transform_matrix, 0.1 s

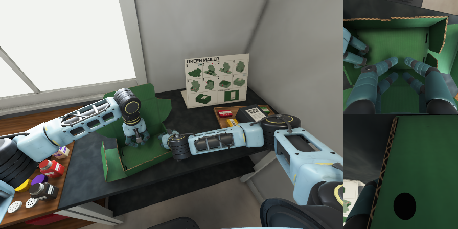R 500 -96 41, 70 6 -71, -15 99 -7, 3, tips 19 -8 130, 19 11 127, -19 9 127, -19 -9 131. L 468 40 112, -1 3 -100, -16 99 3, 11, tips 19 14 131, 19 -13 131, -19 -13 131, -19 11 131. Base. Head -15 47. Camera 127 -21 613, 66 -18 -73, -26 -97 0
right matrix: -0.693 -0.153 0.704 0.500 -0.154 0.986 0.062 -0.096 -0.704 -0.065 -0.707 0.041; gripper: 0.003; thumb: 0.019 -0.008 0.130; index: 0.019 0.011 0.127; middle: -0.019 0.009 0.127; ring: -0.019 -0.009 0.131
left matrix: -0.987 -0.161 -0.008 0.468 -0.161 0.987 0.027 0.040 0.004 0.028 -1.000 0.112; gripper: 0.011; thumb: 0.019 0.014 0.131; index: 0.019 -0.013 0.131; middle: -0.019 -0.013 0.131; ring: -0.019 0.011 0.131
base: 0.000 0.000 0.000
head: -0.261 0.820

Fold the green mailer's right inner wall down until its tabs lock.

right matrix: -0.711 -0.163 0.684 0.497 -0.158 0.985 0.071 -0.096 -0.686 -0.058 -0.726 0.028; gripper: 0.000; thumb: 0.018 0.015 0.116; index: 0.019 -0.012 0.113; middle: -0.019 -0.019 0.110; ring: -0.019 0.027 0.105
left matrix: -0.987 -0.154 0.032 0.492 -0.158 0.975 -0.154 -0.013 -0.008 -0.157 -0.987 0.119; gripper: 0.003; thumb: 0.019 0.010 0.131; index: 0.019 -0.008 0.131; middle: -0.019 -0.008 0.131; ring: -0.019 0.005 0.131
